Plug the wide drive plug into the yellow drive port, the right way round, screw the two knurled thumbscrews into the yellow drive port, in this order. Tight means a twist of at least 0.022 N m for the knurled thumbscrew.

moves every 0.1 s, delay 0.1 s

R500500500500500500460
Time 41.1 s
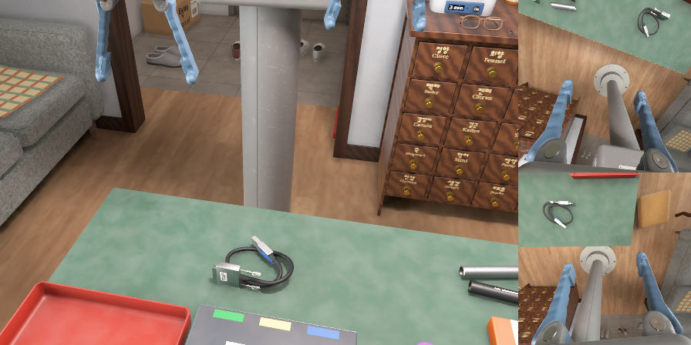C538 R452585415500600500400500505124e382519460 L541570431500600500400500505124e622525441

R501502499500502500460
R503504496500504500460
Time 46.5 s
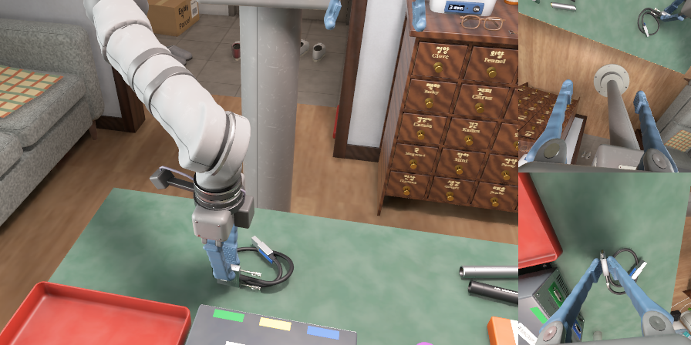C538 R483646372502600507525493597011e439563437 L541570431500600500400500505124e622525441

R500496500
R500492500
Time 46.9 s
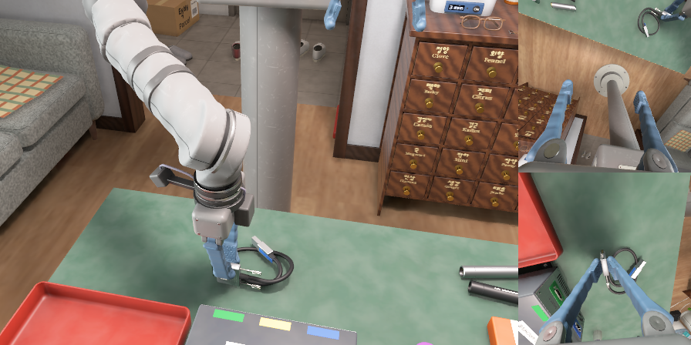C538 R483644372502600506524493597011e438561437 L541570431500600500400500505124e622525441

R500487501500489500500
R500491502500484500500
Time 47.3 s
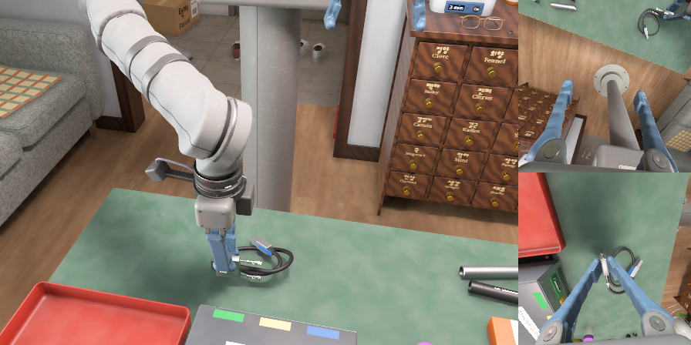C538 R483641372501600506509494599011e437559436 L541570431500600500400500505124e622525441

R500498503500476500500
R500499503500476500500
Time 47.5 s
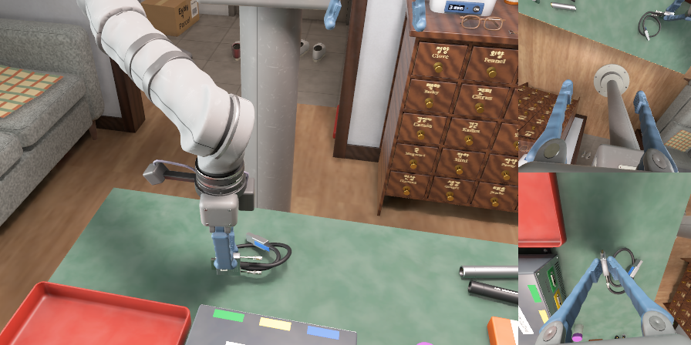C538 R483640373500600506496494600011e437558436 L541570431500600500400500505124e622525441

R501499503500476499500
R500500503500476499500
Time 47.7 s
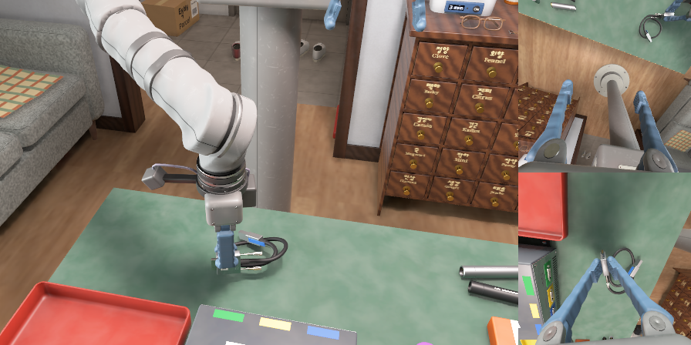C538 R483640373499600506482494598011e436558436 L541570431500600500400500505124e622525441

R500500503500476500500
R500500503500476500500
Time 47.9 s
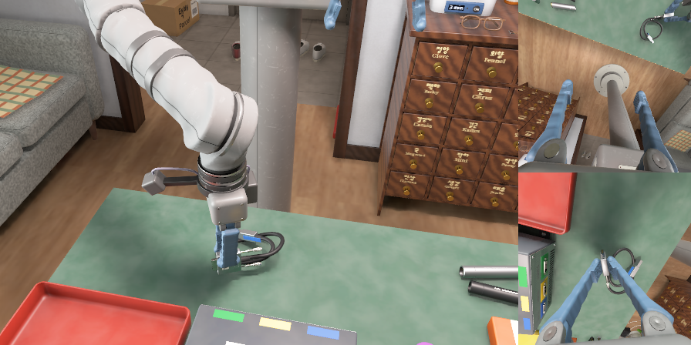C538 R483641374498600506469494595011e436557436 L541570431500600500400500505124e622525441

R500499503500476500500
R500500502500477500500e498501500
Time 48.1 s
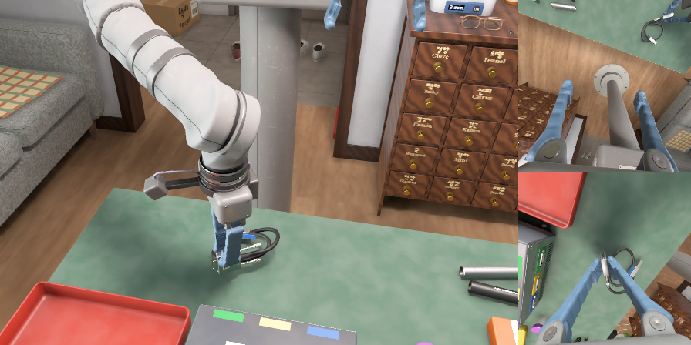C538 R483640374498600505457494590011e436556436 L541570431500600500400500505124e622525441

R500503502500480500500
R500507502500484500500
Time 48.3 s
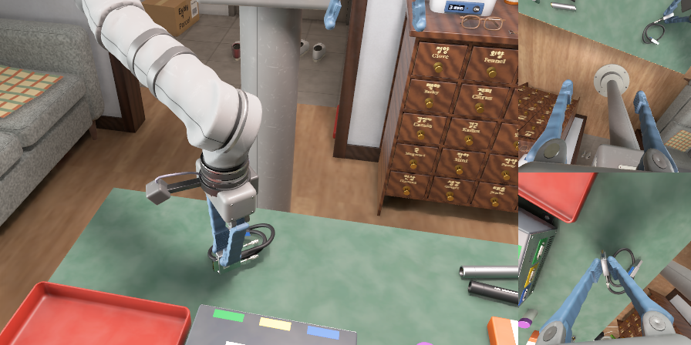C538 R483641375497600505446494584011e435557436 L541570431500600500400500505124e622525441

R500510502500489500500
R500512501
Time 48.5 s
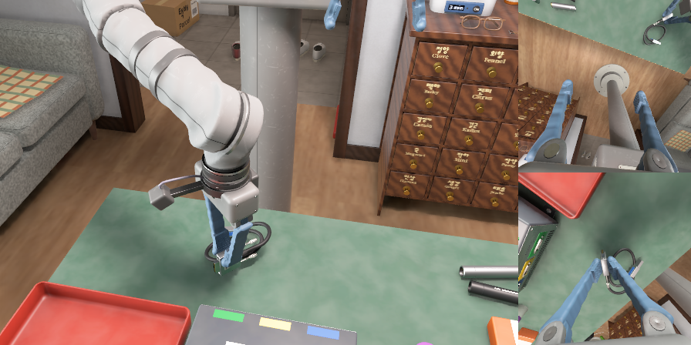C538 R483642375496600505440494580011e435558436 L541570431500600500400500505124e622525441

R500512501500497500500
R500510500500499500525
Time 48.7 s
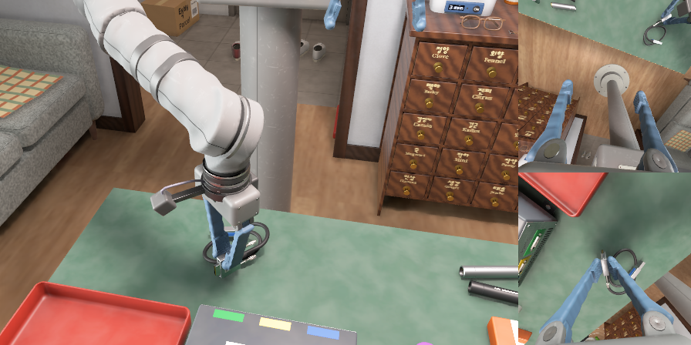C538 R483644375496600505438494579011e436559436 L541570431500600500400500505124e622525441

R500507500
hold
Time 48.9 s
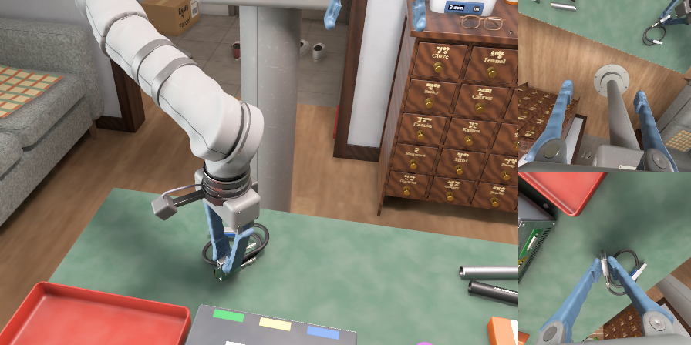C538 R483646375496600505438494578011e436560436 L541570431500600500400500505124e622525441

hold
hold
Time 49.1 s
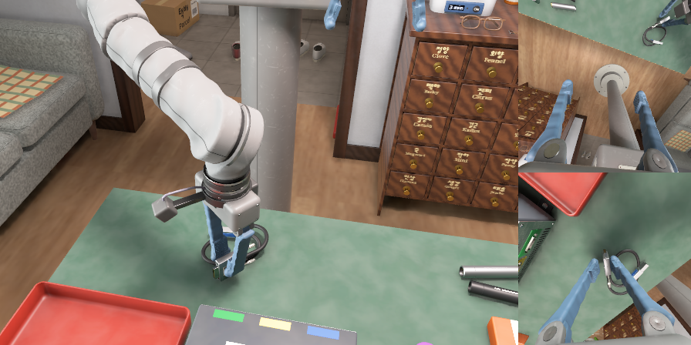C538 R483646375496600505438494578036e437560437 L541570431500600500400500505124e622525441

hold
hold
R500499500498500502500
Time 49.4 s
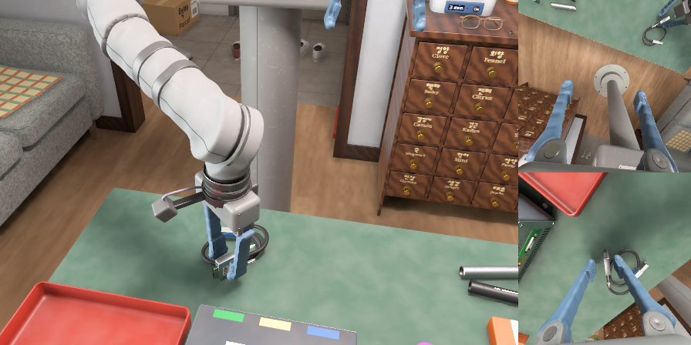C538 R483646375496600505438494578036e437560437 L541570431500600500400500505124e622525441

R500499500497500505500
R501498500494500509500
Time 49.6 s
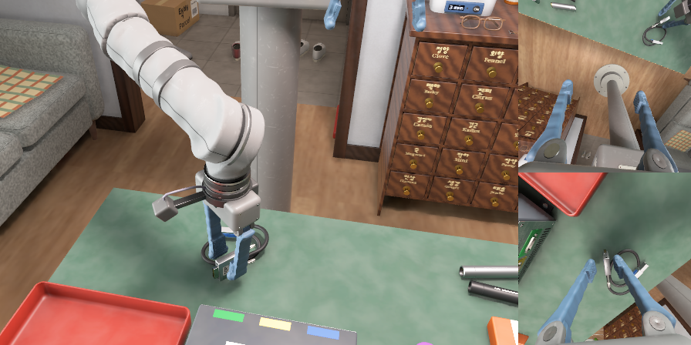C538 R483646375495600503438494579036e436559436 L541570431500600500400500505124e622525441

R501498500491500513500
R502497501489500516500
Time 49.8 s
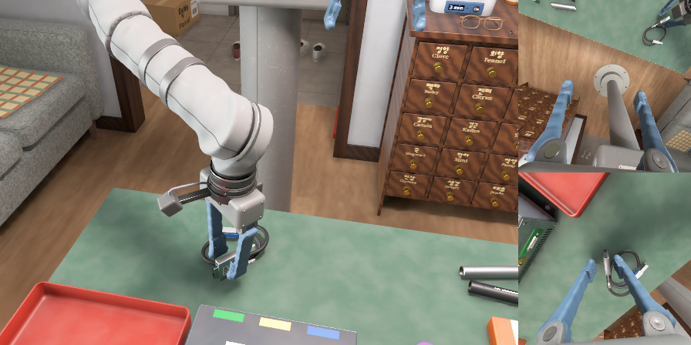C538 R483645375488599499439494579036e438558436 L541570431500600500400500505124e622525441

R501497501487500519500
R501496501487500520500
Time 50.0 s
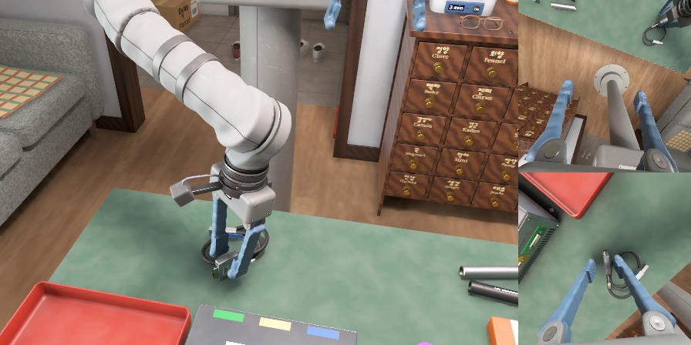C538 R483645375479597492439493579036e440557436 L541570431500600500400500505124e622525441

R501495501487501520500
R501495500487501519500
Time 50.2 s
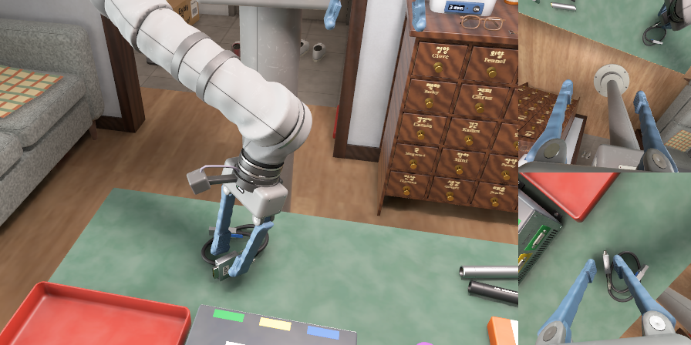C538 R483644375468594486440492580036e444555436 L541570431500600500400500505124e622525441

R501495500488501518500
R501496500490500515500
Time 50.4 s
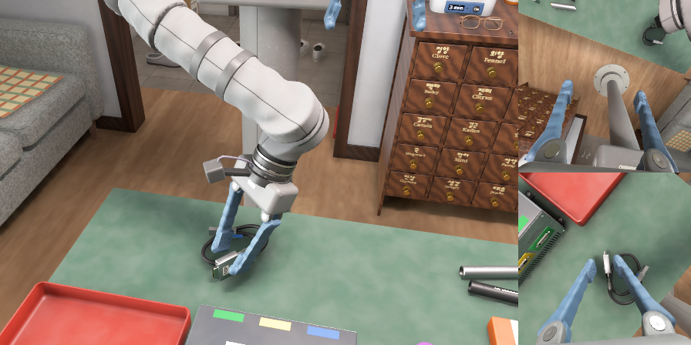C538 R483644375459589479442492581036e449554436 L541570431500600500400500505124e621525441

R501497500492500511500
hold
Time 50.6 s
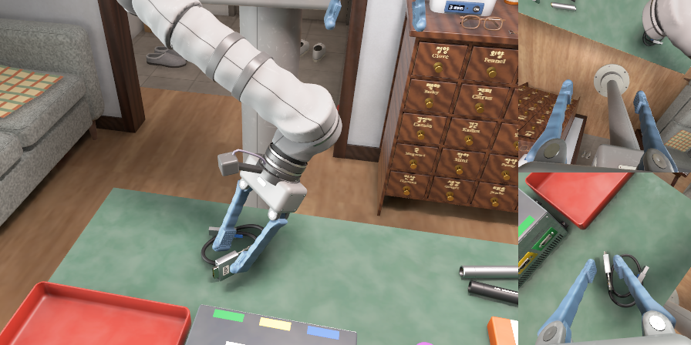C538 R484643375452584475442491581036e453554436 L541570431500600500400500505124e621525441

hold
R500499500
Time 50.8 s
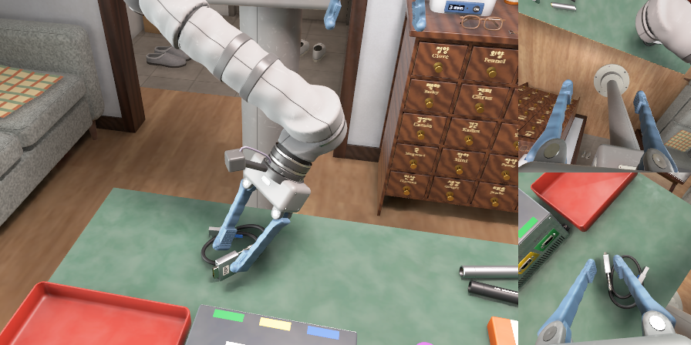C538 R484643375451583474443492581036e454554436 L541570431500600500400500505124e622525441

R500499500500500501500
hold
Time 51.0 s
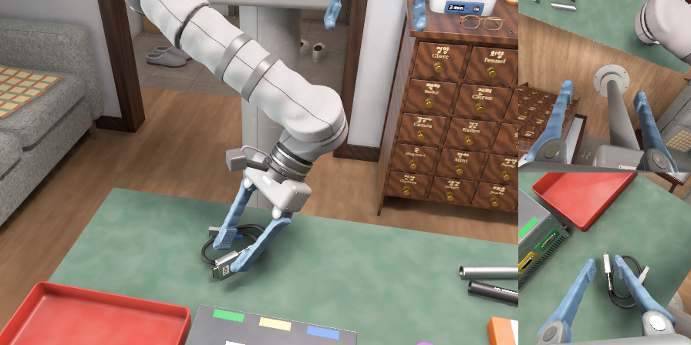C538 R484643375450583473443492581036e454553436 L541570431500600500400500505124e622525441

R500500500
hold
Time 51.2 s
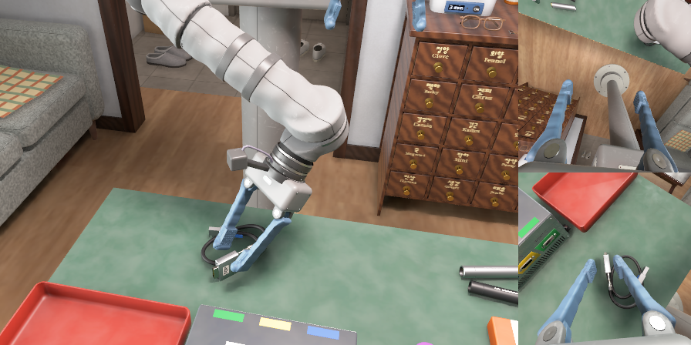C538 R484643375450582473443491581036e455553436 L541570431500600500400500505124e622525441

R499502500500501500500
R499505501500502500500
R498508501500503500500
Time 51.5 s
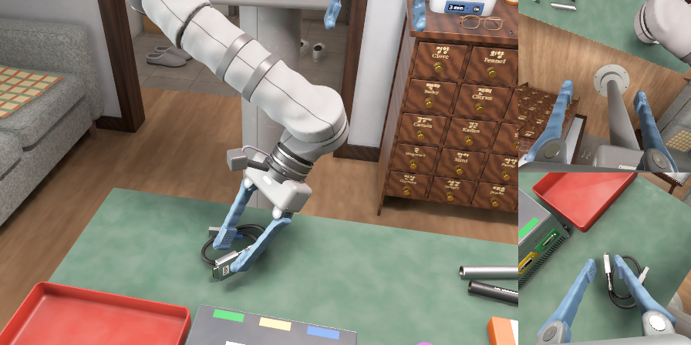C538 R484643375450582474443491582036e455554436 L541570431500600500400500505124e622525441

R497511502500504500500
R497512502500505500500
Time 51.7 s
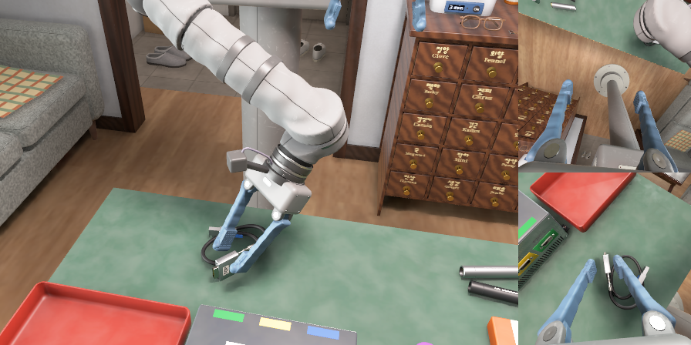C538 R483644375449582475444491583036e455555437 L541570431500600500400500505124e622525441

R498512502500505500500
R498509501500504500500
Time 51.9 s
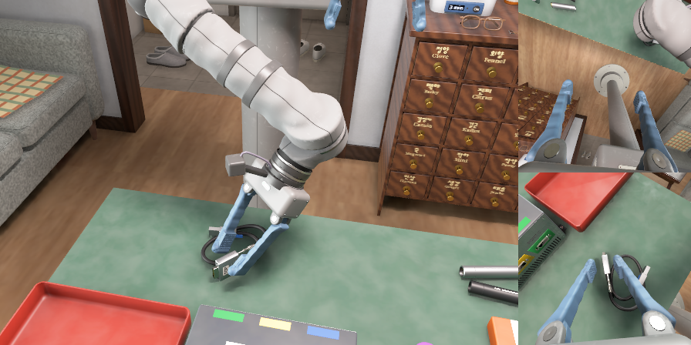C538 R483646376449582476447491584036e457557437 L541570431500600500400500505124e622525441

hold
R499503500
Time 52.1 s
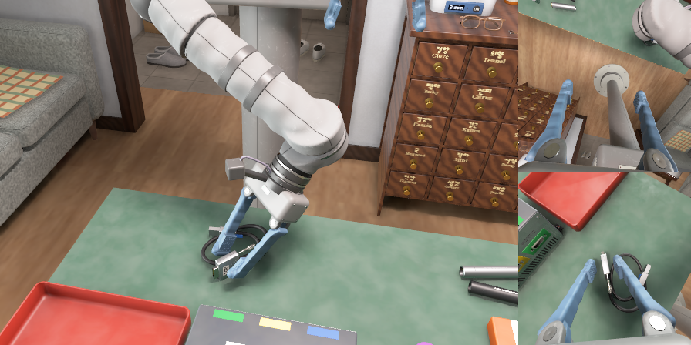C538 R483648376448582477449491585036e457558437 L541570431500600500400500505124e622525441

hold
R500501500500500500464
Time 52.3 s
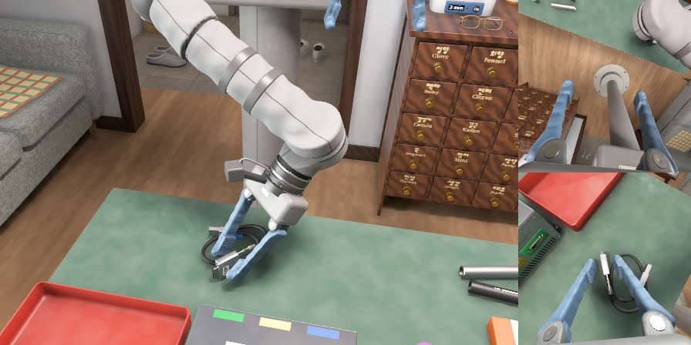C538 R482648376448582478449491586036e457558437 L541570431500600500400500505124e622525441

R500500500
hold
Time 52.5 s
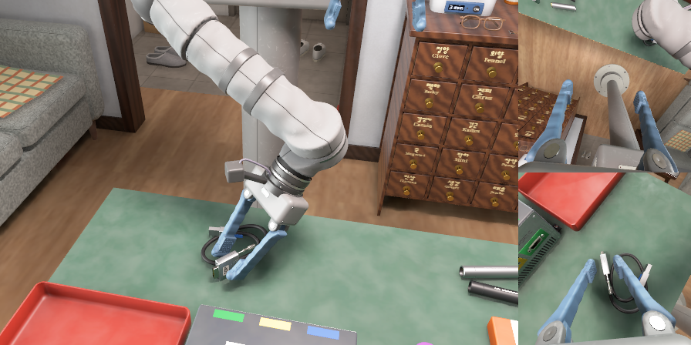C538 R482648376448582478449491586036e457558437 L541570431500600500400500505124e622525441

hold
hold
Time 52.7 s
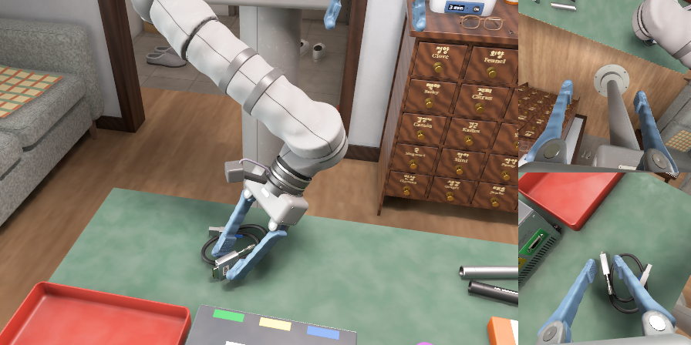C538 R482648376448582478449491586015e457558437 L541570431500600500400500505124e622525441

hold
hold
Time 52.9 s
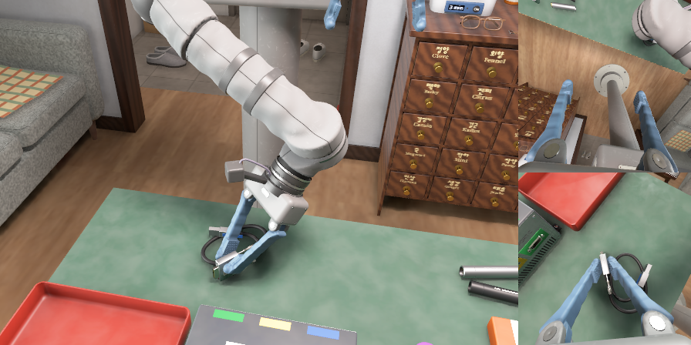C538 R482648376448582478449491586011e457558437 L541570431500600500400500505124e622525441

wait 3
R500497500499500499500
R501495499499499497500
R501492497497497493500
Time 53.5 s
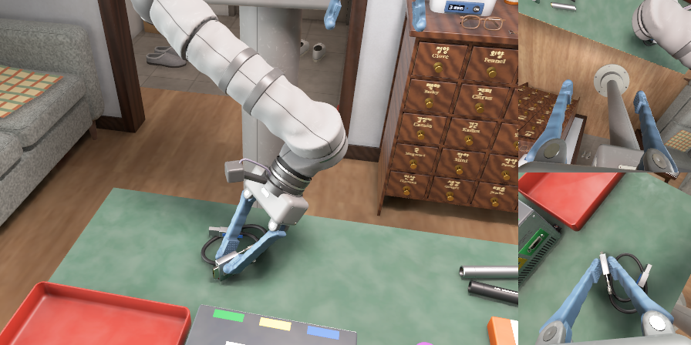C538 R482648376448583477449492586011e456557437 L541570431500600500400500505124e622525441

R502491496495495489500
R504490495493493485500
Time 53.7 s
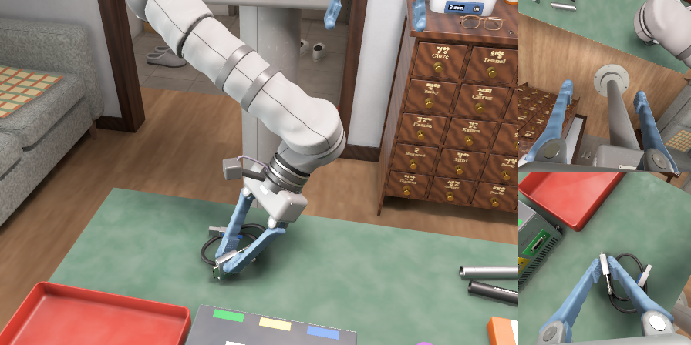C538 R483647376452584475447495585011e451556436 L541570431500600500400500505124e622525441

R505490494492492481500 L499501499500500500460
R506490493491492479500 L498504494500500500460
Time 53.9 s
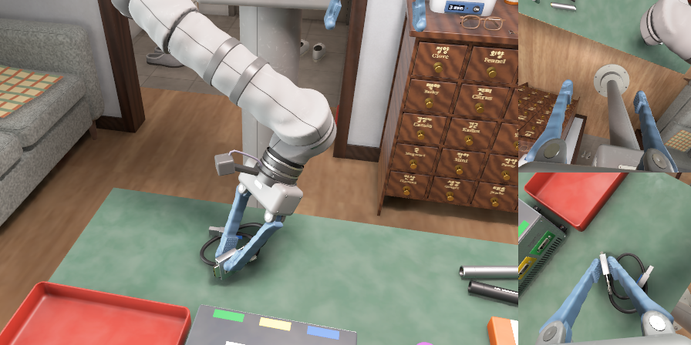C538 R483645375460586470444503583011e443554435 L541570431500600500400500505124e622525441

R507490492490492478500e442496503 L495509488499501500460
R508490491489492478500 L490517476498501500500
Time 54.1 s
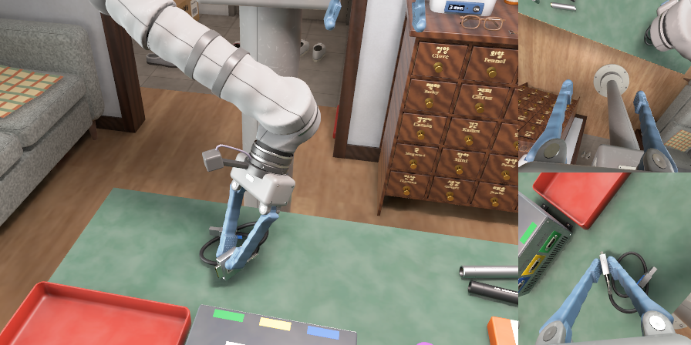C538 R484644374471589464441514580011e434553436 L541571430500600500400500505124e621525441

R509490490489491478500 L485524466497502500460
R510491488489492478500 L481531457496502500500
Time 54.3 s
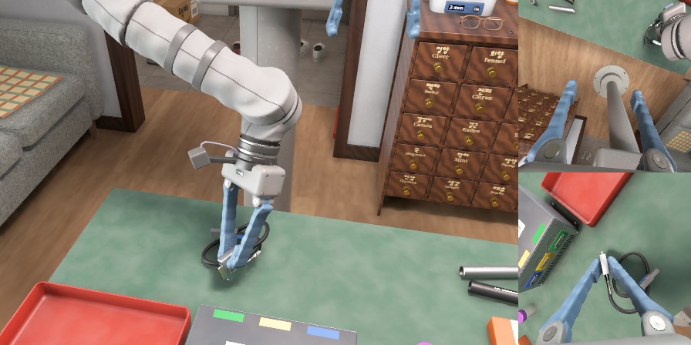C538 R485642372484589457440526576011e425554437 L539573426500600499400500506085e619526439

R510492487489492478500 L479534451495503501500
R511493487488492478500 L478537448495503501500
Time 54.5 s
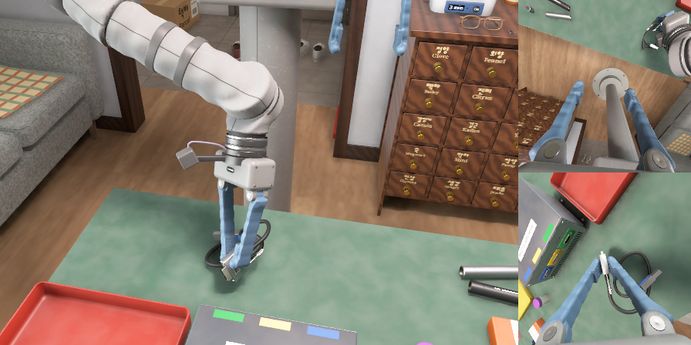C538 R487641370496587452441537571011e418556439 L536578419500600497400500507084e616528436

R511494486487492478500 L478537447494503501500
R511496486487493478500 L477538446494503501500
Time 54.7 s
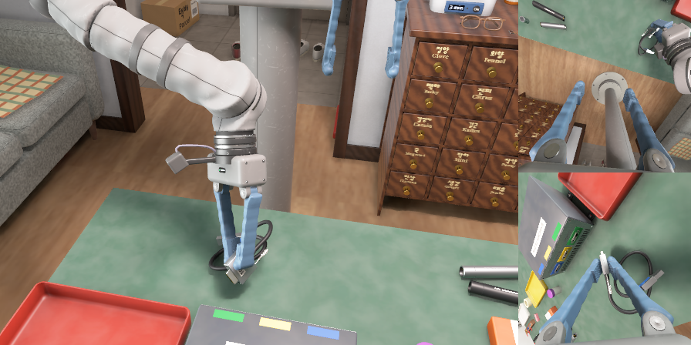C538 R489640368509584446443549566011e412560442 L532584411499600495400499509080e612531433

R511497485487493478500 L478538447494503501500
R512499485486493478500 L478538446494503501500
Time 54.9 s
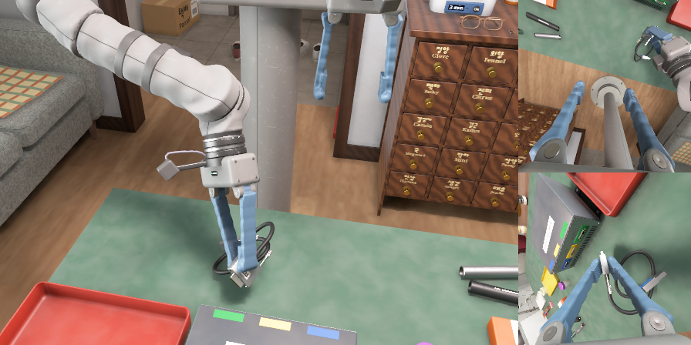C538 R491639366521578441447560560011e407565445 L529590402499600493401499510080e608534430

R512500484486493478500 L478538446494503501500e472523484
R513501484486493478500 L477538446494503501500
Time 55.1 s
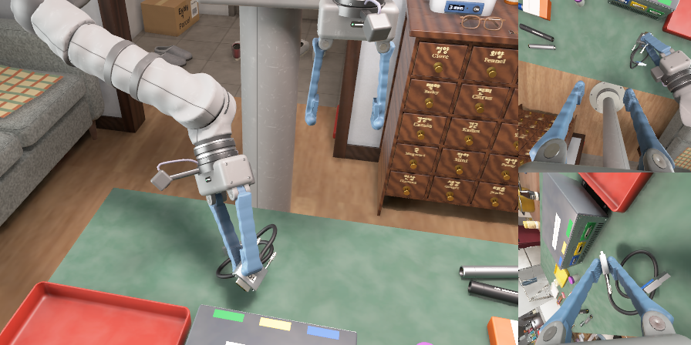C538 R493639363532571437452570554011e403572449 L525596394498599490401499512080e604537427

R513502484486493479500e495555531 L477538447494503501500
R513503484485493479500e503560533 L477538447494503501500
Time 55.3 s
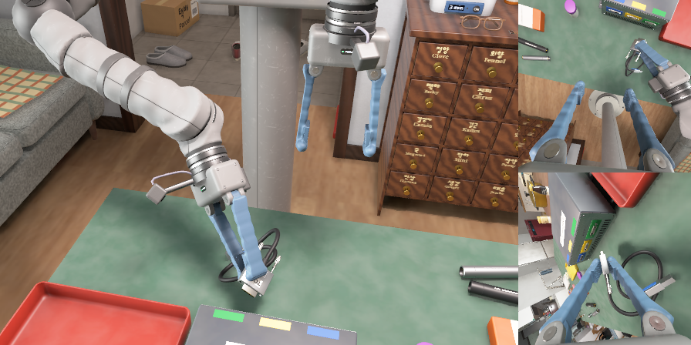C538 R495638361542561433459579546011e402579453 L521602385498599488401499514080e599541425

R512504484485493479500e511559533 L477538447494503501500
R512505483484493480500e517549526 L477538446494503501500
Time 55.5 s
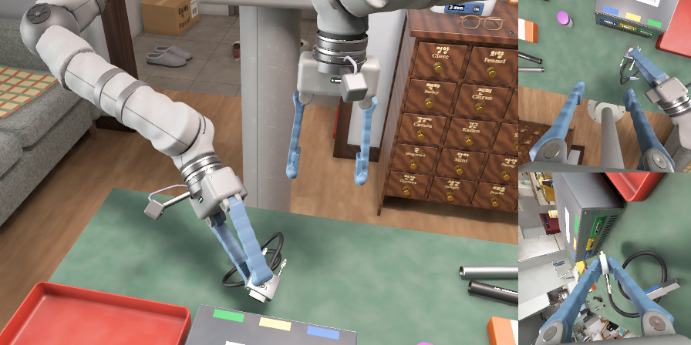C538 R497639358552551431467586539011e403588458 L518608377497599485401499515080e593544423

R512506484484493480500e522536516 L477537446494503501500
R511506484485493481500e525521504 L479536449494503501500
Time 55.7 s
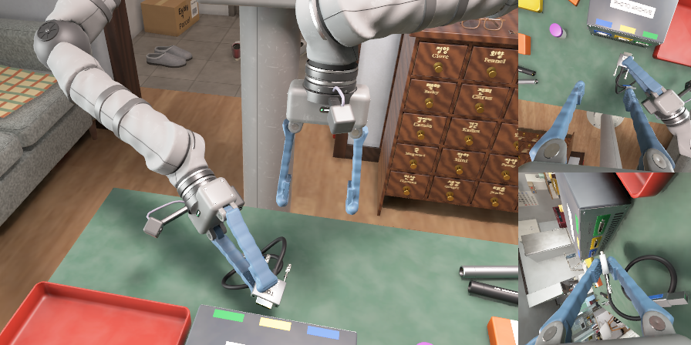C538 R499639355560539430475592530011e406594460 L514614368497598483401499517080e587548421

R512506486486493482500e529509494 L480533453494502501500
R509503488488495485500e528503490 L484527462495502500500
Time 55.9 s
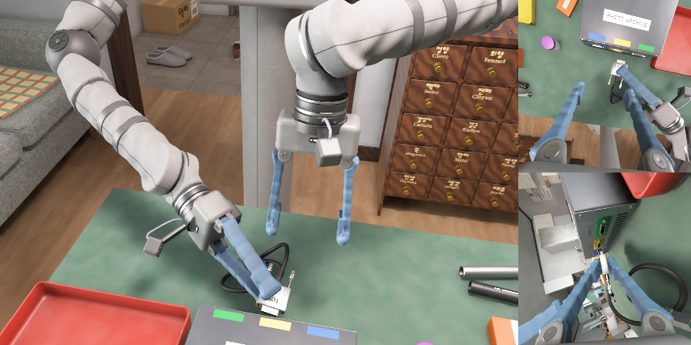C538 R501641353566527430484596522011e410596460 L511620360496598480402500519080e581551420

R505500489491497489500e524501491 L488519472
R502499493494498493500 L492511483497501500500
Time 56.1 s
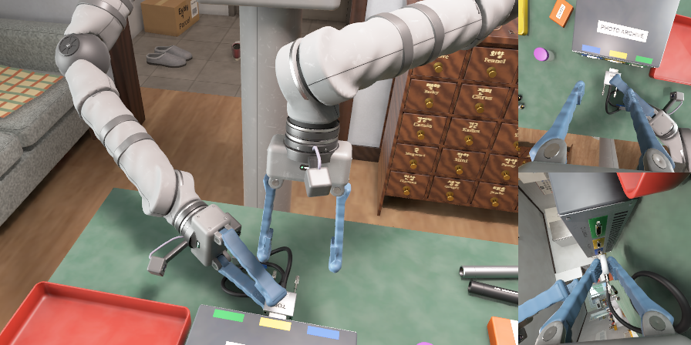C538 R503641351570516431492599515011e414596458 L508625354496598478402500519080e575553419

L496505491
hold
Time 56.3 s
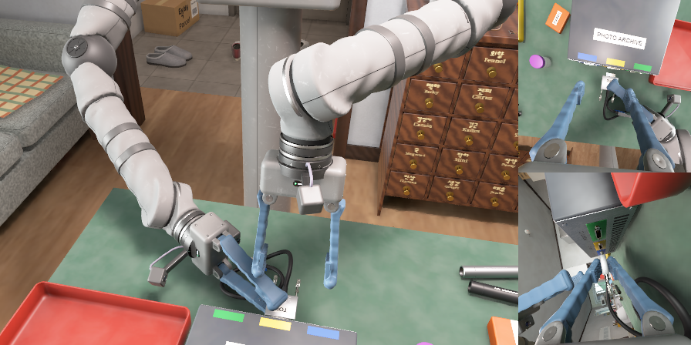C538 R503641350571512431495599512011e416596458 L507626351496597477402500520080e574554419

hold
hold
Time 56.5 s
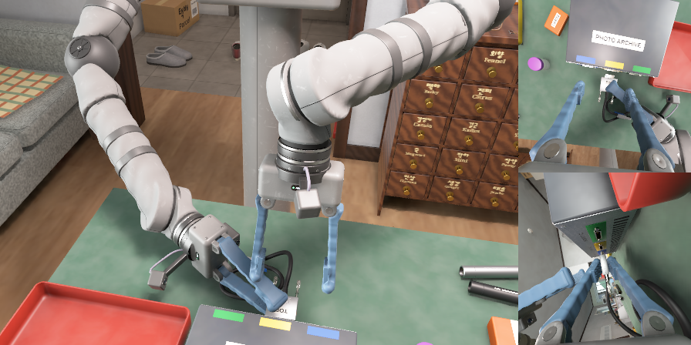C538 R503641350572511431496599511011e417596458 L507627351496597477402501520080e574554419

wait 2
R499500499499501500500
R499501497498501501500
